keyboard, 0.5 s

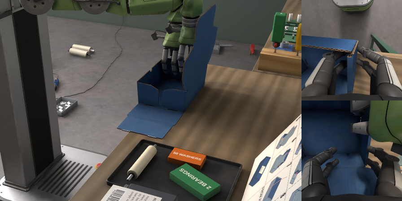R 146 566 1360, 6 100 7, 38 -9 92, 74, tips 18 -44 147, 18 45 146, -18 45 146, -18 -44 147. L 83 623 1428, -7 98 -20, 38 21 90, 8, tips 18 20 145, 18 -4 144, -18 -4 144, -18 19 145. Base. Camera 1409, 0 46 89, 100 -1 0

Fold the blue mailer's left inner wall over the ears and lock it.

R> f5 w1 x16 index 0 -1 1 middle 0 1 1 L> a1 r1 x3 index 0 -1 0
